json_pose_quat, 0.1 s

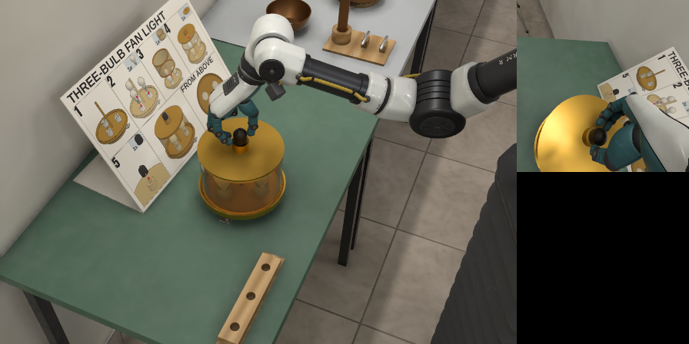R 557 -341 183, -17 -5 -98, 97 18 -18, 30, tips 15 24 124, 23 69 126, 6 69 126, -10 41 64, -22 39 58. Base. Camera 510 588 1115, 1 -66 -75, -100 0 -1
{"arm": {"position": [0.557, -0.341, 0.183], "rotation": [0.050, -0.638, -0.765, 0.073], "gripper": 0.030, "thumb": [0.015, 0.024, 0.124], "index": [0.023, 0.069, 0.126], "middle": [0.006, 0.069, 0.126], "ring": [-0.010, 0.041, 0.064], "little": [-0.022, 0.039, 0.058]}, "base": [0.000, 0.000, 0.000]}

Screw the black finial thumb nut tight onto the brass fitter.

{"arm": {"position": [0.556, -0.340, 0.182], "rotation": [0.038, -0.433, -0.897, 0.082], "middle": [0.006, 0.068, 0.125], "ring": [-0.010, 0.040, 0.065], "little": [-0.021, 0.039, 0.058]}}
